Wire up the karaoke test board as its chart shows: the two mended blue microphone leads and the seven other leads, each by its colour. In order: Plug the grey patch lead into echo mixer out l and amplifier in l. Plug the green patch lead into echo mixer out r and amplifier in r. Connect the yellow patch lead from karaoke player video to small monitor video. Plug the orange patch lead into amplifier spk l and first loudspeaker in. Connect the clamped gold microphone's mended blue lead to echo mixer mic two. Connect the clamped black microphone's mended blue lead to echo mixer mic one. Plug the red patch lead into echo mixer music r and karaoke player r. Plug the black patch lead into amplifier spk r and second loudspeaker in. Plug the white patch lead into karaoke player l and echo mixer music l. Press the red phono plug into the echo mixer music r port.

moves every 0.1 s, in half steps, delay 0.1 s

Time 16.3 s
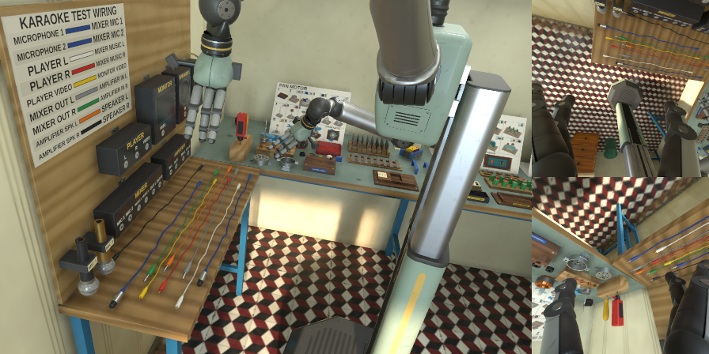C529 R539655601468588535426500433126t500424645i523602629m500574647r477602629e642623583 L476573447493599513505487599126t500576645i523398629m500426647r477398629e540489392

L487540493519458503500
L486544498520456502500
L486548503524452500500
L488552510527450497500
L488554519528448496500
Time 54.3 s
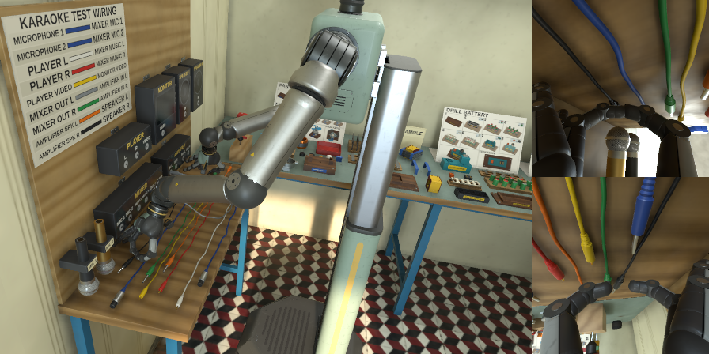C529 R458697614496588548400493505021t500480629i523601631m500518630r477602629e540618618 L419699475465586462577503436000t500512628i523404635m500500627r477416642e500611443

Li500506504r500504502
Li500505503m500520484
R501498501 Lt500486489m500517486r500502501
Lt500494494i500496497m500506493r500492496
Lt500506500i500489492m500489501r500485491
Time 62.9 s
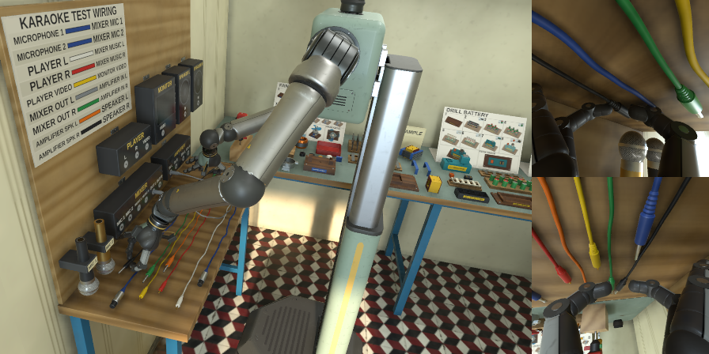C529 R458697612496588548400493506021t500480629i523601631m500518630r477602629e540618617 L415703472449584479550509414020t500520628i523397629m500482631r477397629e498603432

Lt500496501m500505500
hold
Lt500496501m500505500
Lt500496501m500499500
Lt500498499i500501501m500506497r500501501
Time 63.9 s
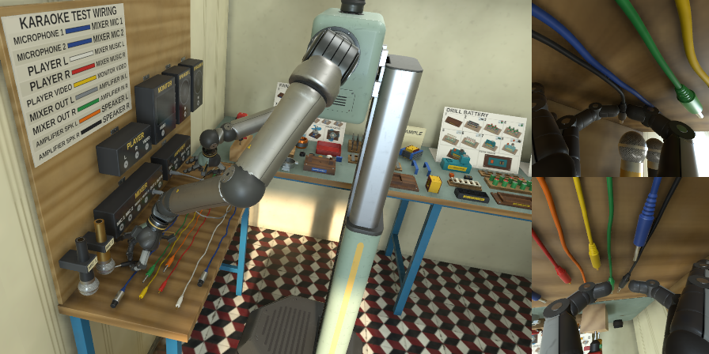C529 R458697612496588548400493506021t500480629i523601631m500518630r477602629e540618617 L415703472449584480550509414008t500517628i523399630m500491628r477403634e498603432

Lt500481488i500506505r500507505
Li500506505m500525482r500507504
Li500506505r500506504
L506502500t500480488r500507504
L508498500i500506505m500526481r500507504
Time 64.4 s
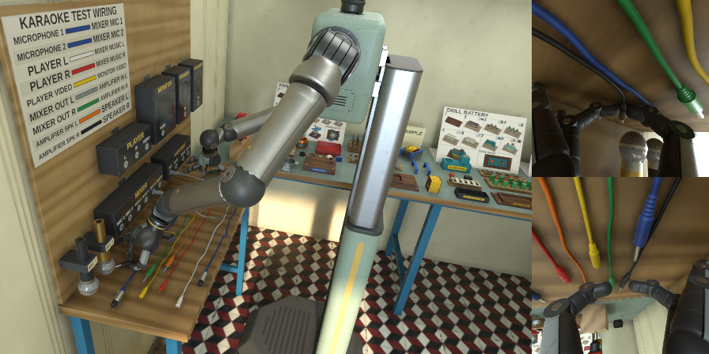C529 R458697612496588548400493506021t500480629i523601631m500518630r477602629e540618617 L415702472449584480550510414007t500516629i523400632m500491630r477413641e498603432

L513492498t500480487i500506505m500526480r500504502
L515486495t500480486i500506505m500527478r500503501
L521482489i500508506r500502501
L522482485t500481487i500507505m500526480r500503501
L521484484500496500500t500485490i500506504m500522485r500505502
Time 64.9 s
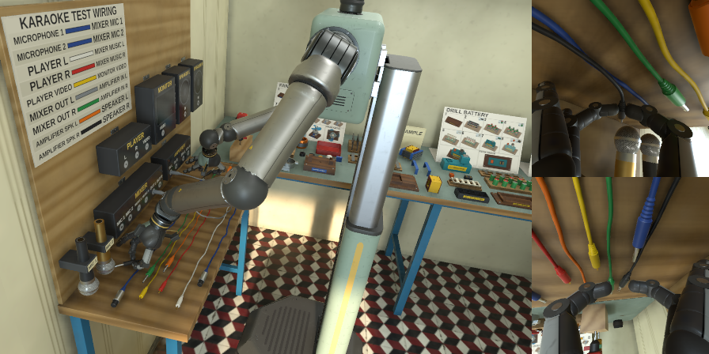C529 R458697612496588548400493506021t500480629i523601631m500518630r477602629e540618617 L418700471449584480550510414007t500515630i523408638m500490631r477419644e500602428

L518488481500492500500t500488493i500505503m500517490r500505502
L511492483500490500500t500489493i500502501m500515491
L504496484500488500500i500501501r500501500
L501498487500486500500i500502501
L502498486499486501500
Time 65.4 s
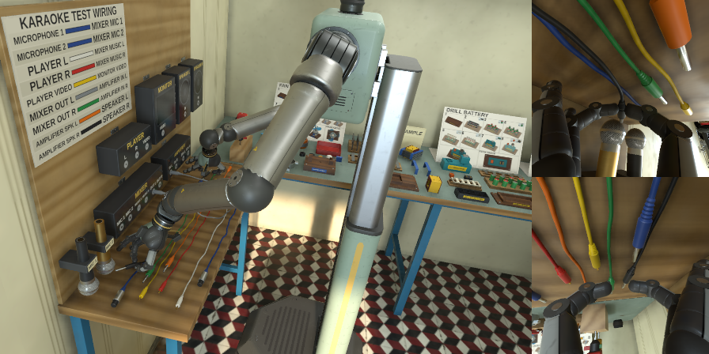C529 R458697612496588548400493506021t500480629i523601631m500518630r477602629e540618617 L421698466451584476557510419007t500515630i523413641m500490631r477424646e502601425

L502498486497488500500t500490494i500500499r500498500
L501498487500488500500i500501500
L501498487500488500500i500502501r500499500
L502498486500488500500i500505502
L502498486500486500500
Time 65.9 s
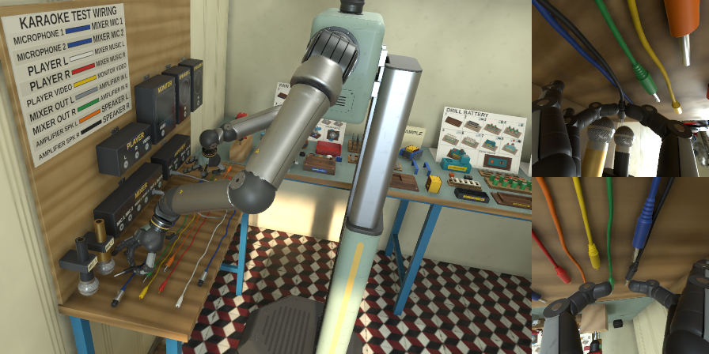C529 R458697612496588548400493506021t500480629i523601631m500518630r477602629e540618617 L421698461455584470567510426007t500515630i523417643m500490631r477422646e503602426

L501496484500486500500
L501496487500490500500i500503501
L502498491499492501500
hold
L501498499500498500500
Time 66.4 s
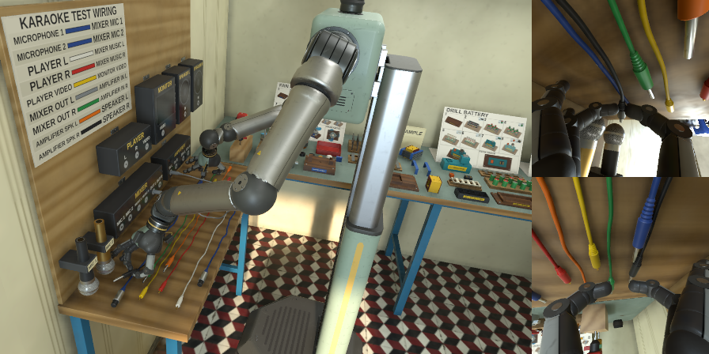C529 R458697612496588548400493506021t500480629i523601631m500518630r477602629e540618617 L421698458458584465574510433007t500515630i523422645m500490631r477423646e504604427

hold
hold
hold
hold
L501496501
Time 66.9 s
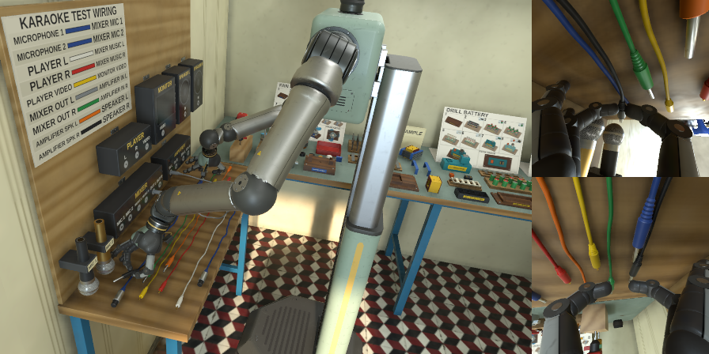C529 R458697612496588548400493506021t500480629i523601631m500518630r477602629e540618617 L421698457458584465574509434007t500515630i523422645m500490631r477423646e505604427

hold
L503496503
hold
hold
hold
R497502503497502500500t500498500m500502500
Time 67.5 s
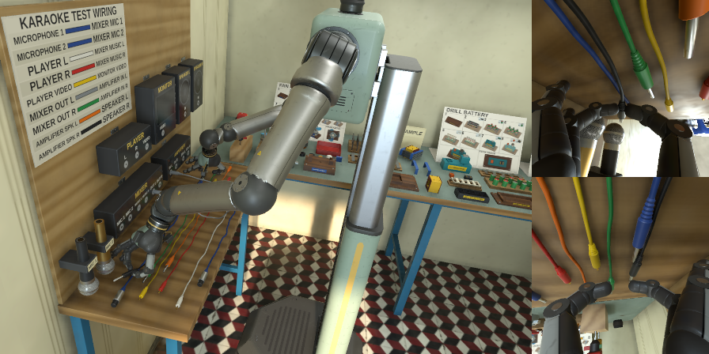C529 R458697612496588548400493506021t500480629i523601631m500518630r477602629e540618617 L421698458458584465574509434007t500515630i523422645m500490631r477423646e505604427

R492506506493502502500
R483510509492504503500
R478512509489504503500
R478514509487504502500
R485518511490504502500
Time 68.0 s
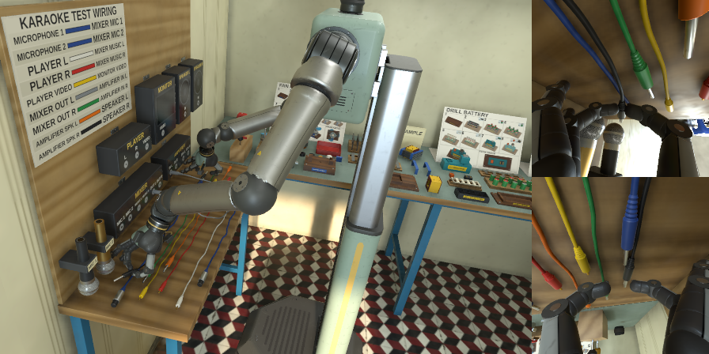C529 R454699613496590543401492509024t500478629i523601631m500520630r477602629e538618615 L421698458458584465574509434007t500515630i523422645m500490631r477423646e505604427

R492516506494502503500
R497514503
R501512501
R501510501
R501506501
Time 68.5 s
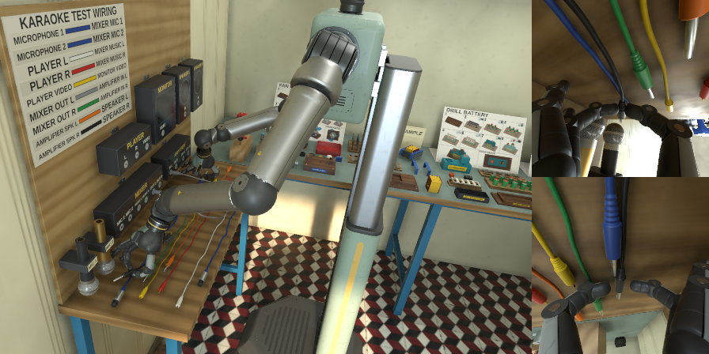C529 R452704615496592538401491511024t500478628i523601631m500520630r477602629e536618612 L421698458458584465574510434007t500515630i523422645m500490631r477423646e505604427

Rt500500501
Rt500504501i500502498m500497500
Rt500505501m500495500
hold
Rm500495500
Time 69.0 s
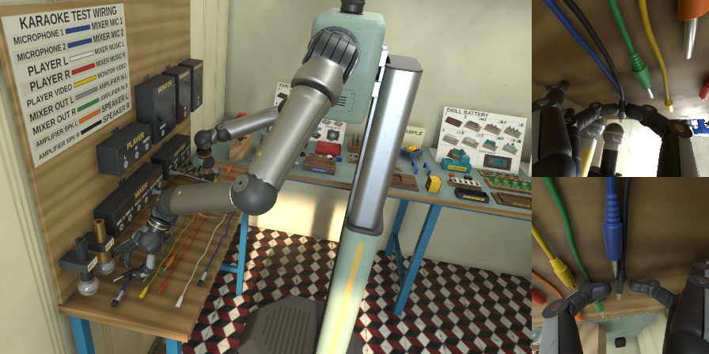C529 R452704615496592538401492511020t500480628i523600631m500518630r477602629e536618612 L421698458458584465574510434007t500515630i523422645m500490631r477423646e505604427

Rt500503501m500495500
Rm500495500
Rt500503501m500495500
Rt500503501m500495500
Rt500502499i500502498m500495497
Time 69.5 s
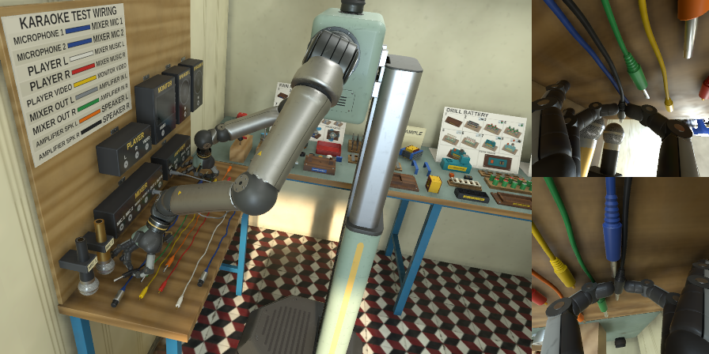C529 R452704615496592538401491511011t500483628i523600631m500512631r477602629e536618612 L421698458458584465574510434007t500515630i523422645m500490631r477423646e505604427

Rt500509495i500499500m500484490r500497502
Rt500516491i500497503m500475482r500494505
Rt500517490i500495504m500474480r500494505
Rt500518489i500494504r500494505
Ri500494505m500474480r500494505
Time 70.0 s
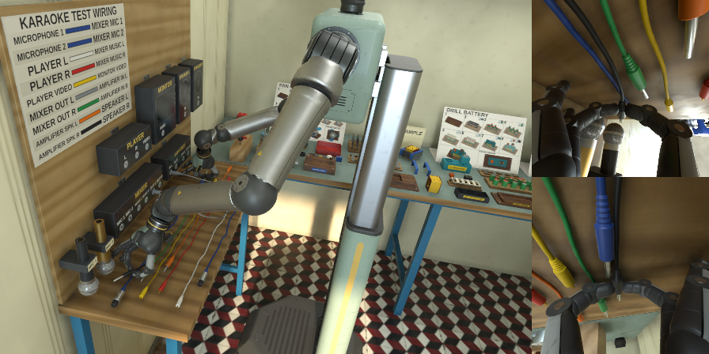C529 R451704615496592538401491511007t500484628i523597634m500509630r477598633e536618612 L421698458458584465574510434007t500515630i523422645m500490631r477423646e505604427

Ri500493505r500493505
Rr500493505
hold
R504502501 L504496501
R506494500 L511492500500498500500
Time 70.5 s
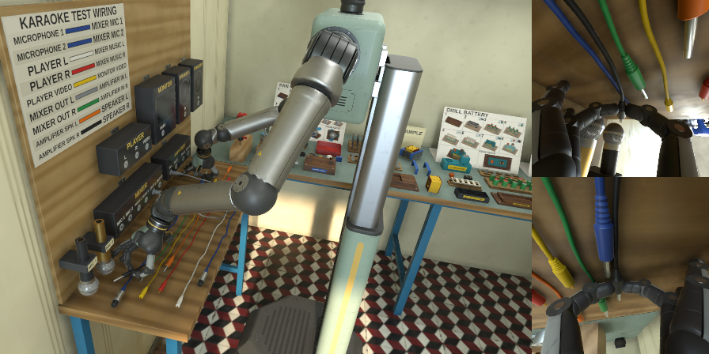C529 R451704615495592538401490511007t500484629i523594636m500509630r477589640e536618612 L421698458458584465574510434007t500515630i523422645m500490631r477423646e505604427

R507484501t500519488i500493504m500473479 L518484501500494500500
R509478502 L524472503503490500500
R510474501t500516490i500494504m500477483 L531462504504488498500
R514468499t500513493i500493504m500481488r500498501 L541458505503484497500
R523460502t500510495i500493504m500486492 L551462506503478497500t500488493m500518488
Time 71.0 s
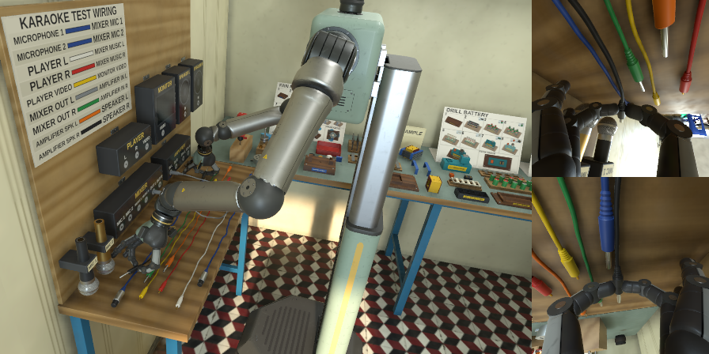C529 R453700615496592538401491511006t500485629i523587641m500509630r477588641e539618614 L426692458461585464578510439007t500515630i523423645m500490631r477423646e510605425

R537450504500502500500i500497501 L563474506504474498500t500486491m500521485
R555452505t500511494i500498501m500484490r500499501 L571486506504472498500t500484490m500523483
R575462504500502500500t500512492m500481487 L577496505503472497500t500483488m500525480
R592478506t500514491i500498501m500479485r500499500 L579504505504472496500t500481487m500527477
R599496507501502499500t500516490i500499500m500477483r500503498 L577506505506472497500t500482487m500527478
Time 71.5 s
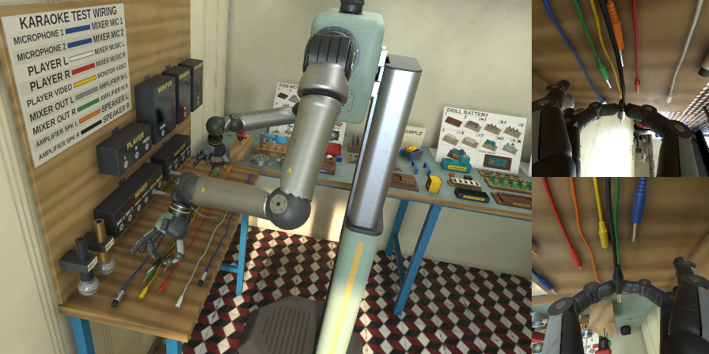C529 R465688615496592538401491512006t500485629i523581644m500509631r477586642e553621618 L444687459473587460591510460007t500515630i523423645m500490631r477423646e526613428

R598510506501504499500t500517488m500474480 L565514506504476498500t500485491i500502501m500522484r500502501
R588518505t500519487i500499500m500472477 L545528504501484499500t500489493i500504502m500518488r500503501
R565530503t500516489i500497501m500476482r500503498 L524540503500490497500t500490494i500502501m500516490r500502500
R530546503t500512492i500495502m500481487r500501500 L503544503
R506550503t500509494m500485491 L496540502i500498499r500498499
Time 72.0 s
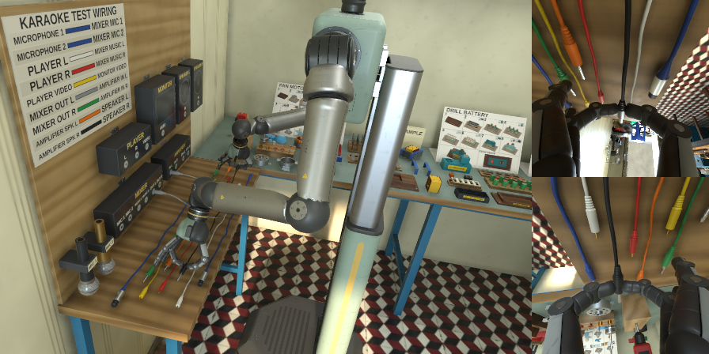C529 R489691616497592539401491514006t500485629i523578645m500509631r477586642e573620625 L459693460483589458597509478007t500515630i523425646m500490631r477425646e534615430

R496546502i500499501r500502499 L497532500t500489493m500517488
R497536500i500501500r500501499 L500524500t500490494m500516489
R501524499i500502499 L503516500501500501500t500488493
R503516500499500499500t500511493m500483488 L503516500t500487491m500519487r500499500
Rt500513492m500480486r500498501 Lt500485490i500502501m500522485
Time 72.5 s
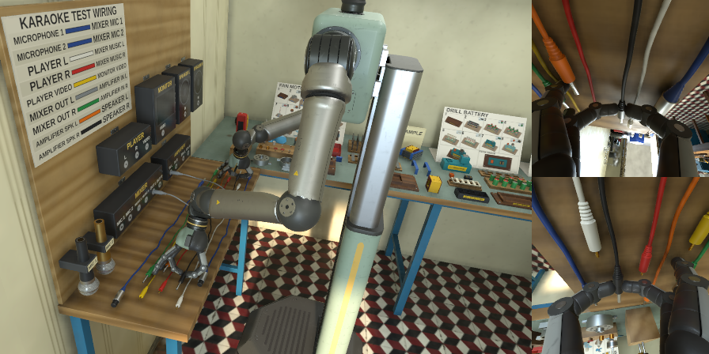C529 R489701617496592539402490514006t500485629i523579645m500509631r477586641e570620626 L458700460481589459597511479007t500515630i523421644m500490631r477423645e530614429

Rt500515491m500478484r500497502 Lt500483488m500524482
Rt500516489m500475481r500497502 Lt500482487m500526480
Rt500518488m500473479 Lt500480485m500528477
Rt500519487m500472477r500500499
Rr500501499
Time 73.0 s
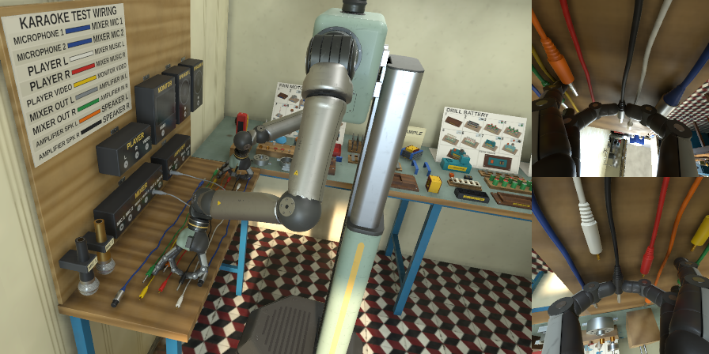C529 R489702617495592538402489515006t500485629i523581643m500509631r477584643e571620626 L458701460480589459597512479007t500515630i523420644m500490631r477422645e529614428

Rr500499500 L500508500
Rt500510494i500498501m500484490r500500501 Lt500482487i500500501m500526480r500498499
Rt500499500i500499500m500499500 Lt500491493i500492496m500514490r500488493
Ri500499500m500500501 Lt500501498i500484491m500498497r500481488
R500506500t500499500i500499501m500501500r500499500 Lt500505500i500482488m500492500r500485491
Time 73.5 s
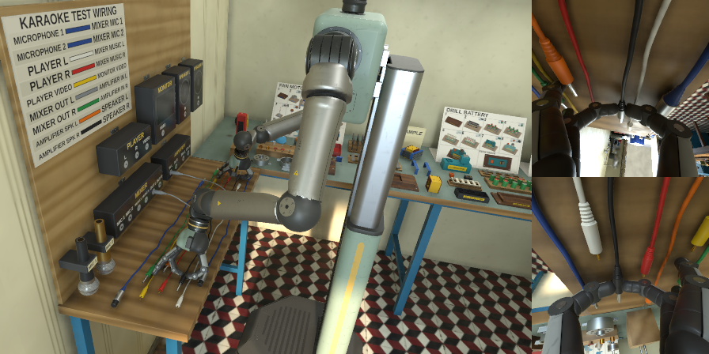C529 R489702617495592538402489515007t500485630i523582643m500509631r477584643e571620626 L458701460480589459597512479007t500515630i523416642m500490631r477419644e529614428

Rr500499500 Lt500506500i500486489m500491500r500488492
Rt500499500m500501499 Lt500505500r500492494
Rt500495499i500497502m500505499r500499500 Lm500497500r500493495
Rt500493499i500506496m500509499r500510494
Rt500496499i500510494m500507499r500518488 Lt500500499
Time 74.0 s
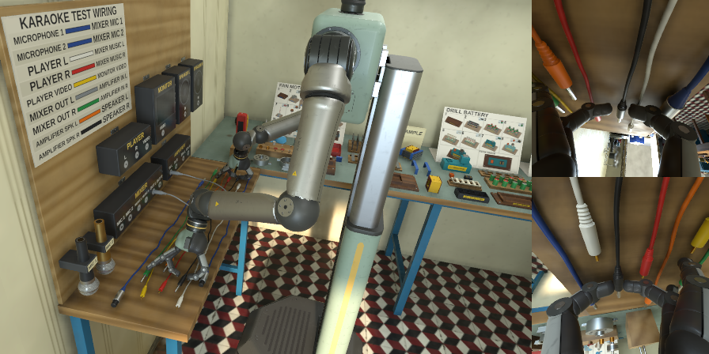C529 R489703617496592538402490515011t500482630i523585641m500511631r477578647e571620626 L458702460482589459597509479020t500520629i523400631m500481630r477399631e529615430

Rt500499500i500511493m500504500r500517489 Lt500499500
Rt500501500i500509493r500519486
Ri500510492 Lr500498498
R503492500500500500500t500502500i500506495m500499500r500510492 L503492500i500498498m500501500r500499499
R503480500 L501482501t500497499i500499499m500505498r500500499
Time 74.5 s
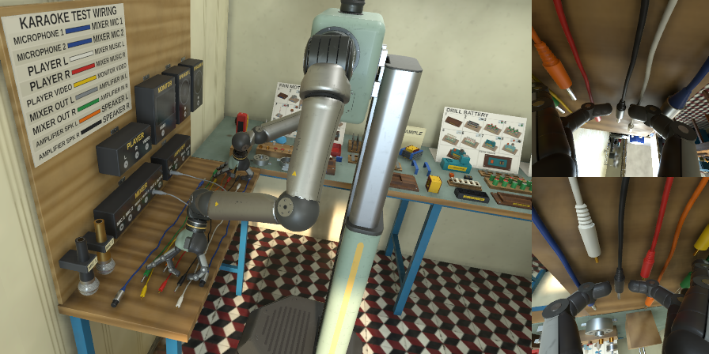C529 R489703617498592538401491514021t500479629i523599632m500518631r477598634e570620625 L458702460483589458597509479020t500519629i523400631m500482630r477399631e529615430

R504466498r500502498 L504468501t500499500i500498498m500501500r500498498
R507452498 L507452501i500496496r500496497
R510438493500498500500 L508438500501502499500t500501500i500496496r500496496
R508430483501494499500r500503498 L507430498500506497500e539516520
R498442460504488498500 L497442494497514497500t500501500r500499499e524512522
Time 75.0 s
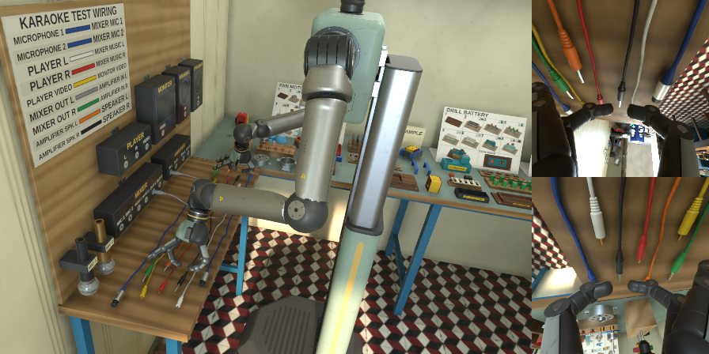C529 R490693616497593538401491514019t500481629i523603629m500517631r477600631e574620625 L459692460483590459597509478017t500518629i523400632m500483630r477398630e536616431

R480468430506478497500r500502498 L480468492497524494500e499506510
R467496429504474496500 L468498490498526493500e479500499
R467518453504480496500 L463522487498518496500e463492490
R471534484501488499500 L465538484499510499500e457486482
R478544509 L472544483499504499500e457486482
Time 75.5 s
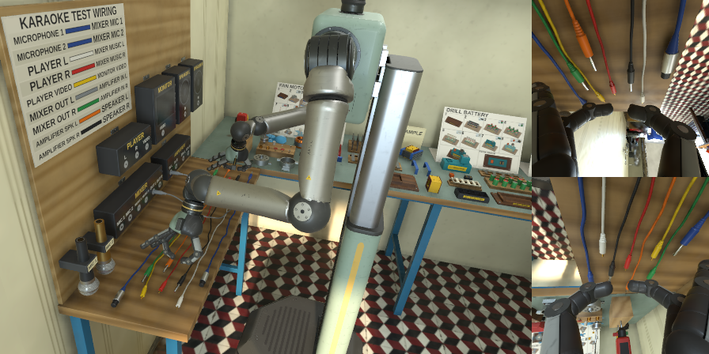C529 R484686602493591540400494496019t500481629i523603629m500517631r477603629e565620624 L453686458479590461592504461018t500519629i523401632m500483630r477397629e535617432

R485542519 L481540488e461488489
R491532516 L486528492
R493518510 L491516495
R499506504500500500500 L499506499
R501500501
